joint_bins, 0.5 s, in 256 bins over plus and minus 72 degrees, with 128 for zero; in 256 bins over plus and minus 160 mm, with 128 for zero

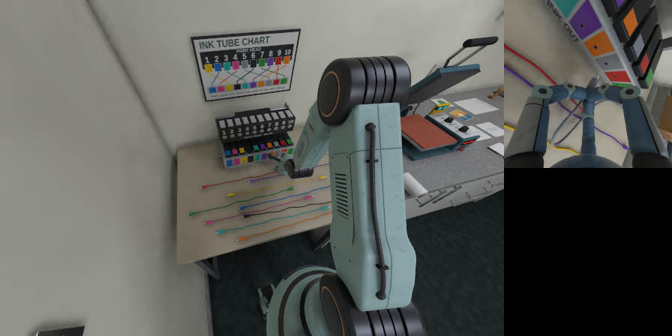R joints 10 37 126 -3 -32 63, 541 -90 898, 68 -10 -72, 23 -91 34, 0, tips 0 -9 133, 5 3 131, -8 6 133. Torso joints 310. Base. Head -14 52. Camera 43 191 1556, 60 -15 -78, -25 -97 0

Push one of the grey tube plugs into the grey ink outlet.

127 131 124 131 129 127 0 128 126 130 131 130 131 125 130 131 128 128 128 128 128 128
